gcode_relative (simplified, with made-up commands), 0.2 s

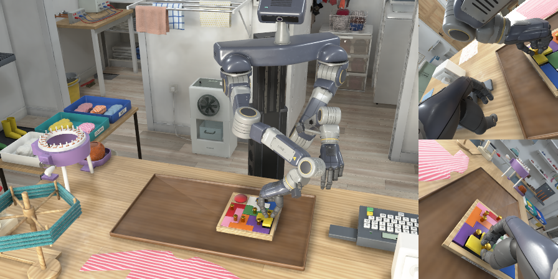R 583 -234 56, -6 -5 -100, -51 -86 7, 4, tips 15 35 124, 24 53 125, 6 54 125, -10 43 56, -22 41 51. L 540 -16 118, 0 0 -100, -96 29 0, 28, tips 14 -25 124, 24 -68 125, 7 -68 125, -10 -40 66, -22 -39 59. Base. Camera 1776 -676 999, -87 18 -46, 21 98 -3

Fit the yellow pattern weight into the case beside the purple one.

T1 G91 G1 X0.3 Y0.6 Z-0.4 A-0.3 B0.1 C0.2 S0.0
